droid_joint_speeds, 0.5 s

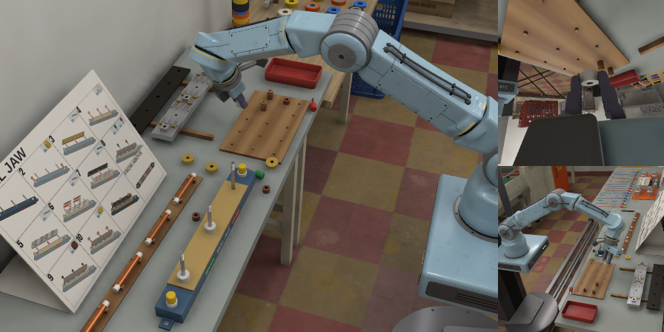R joints -2 56 -9 60 -43 93 -84, 679 -96 98, -24 -36 -90, 83 -55 0, 22. Torso joints 505. Base. Camera 238 1097 1003, 25 -71 -66, -94 -33 0

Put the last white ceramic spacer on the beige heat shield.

[-0.31, -0.06, -0.05, -0.02, 0.09, 0.49, 0.52, 0.80, 0.000, 0.000, 0.000, 0.000]
